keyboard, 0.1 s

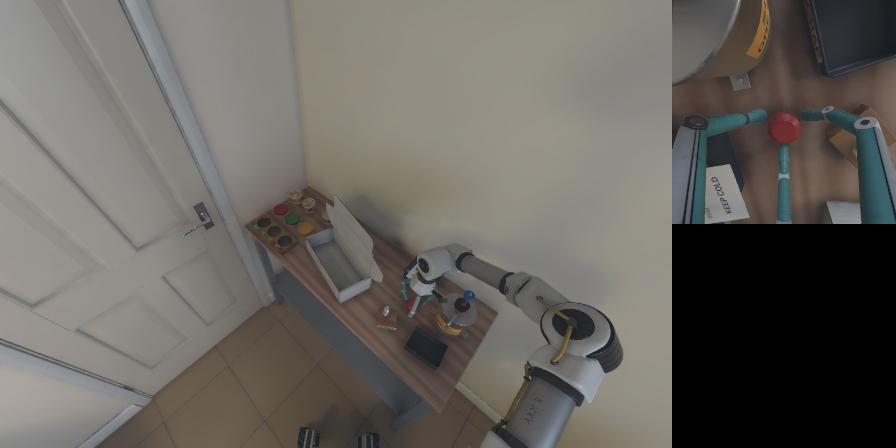R 290 951 452, 0 100 0, -100 0 -9, 52, tips 0 -32 199, 28 16 199, -29 16 199. Base. Camera 975, 0 74 68, 100 0 0

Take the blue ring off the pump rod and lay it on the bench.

> z7
